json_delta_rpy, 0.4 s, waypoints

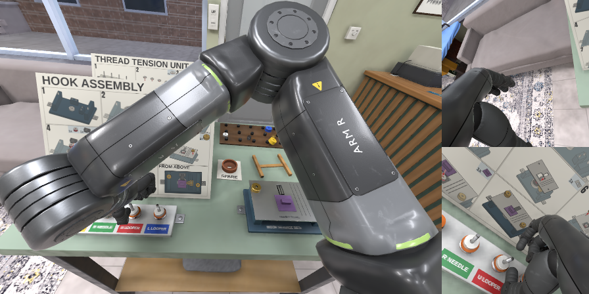R 411 13 58, 1 0 -100, 90 -45 0, 16, tips 17 25 107, 17 68 108, 6 44 66, -10 41 59, -22 41 54. L 419 371 312, 0 0 -100, -100 0 0, 96, tips 15 12 123, 21 -106 124, 4 -106 125, -13 -107 122, -28 -104 102. Base. Head -29 32. Camera 154 -40 414, 64 -41 -64, -48 -87 8

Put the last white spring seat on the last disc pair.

{"right": {"position": {"x": -37.3, "y": -125.2, "z": 96.2}, "rotation": {"roll": -0.3, "pitch": 0.1, "yaw": 9.2}, "thumb": {"thumb_x": 0.3, "thumb_y": 0.4, "thumb_z": 0.4}, "index": {"index_x": 0.1, "index_y": -0.5, "index_z": 0.0}, "middle": {"middle_x": 0.0, "middle_y": -0.2, "middle_z": 7.3}, "ring": {"ring_x": 0.1, "ring_y": -1.6, "ring_z": 6.4}, "little": {"little_x": 0.3, "little_y": -1.1, "little_z": 4.7}}, "left": {"position": {"x": -0.6, "y": -1.1, "z": 0.6}}, "head": {"pan": 0.1, "tilt": 0.0}}
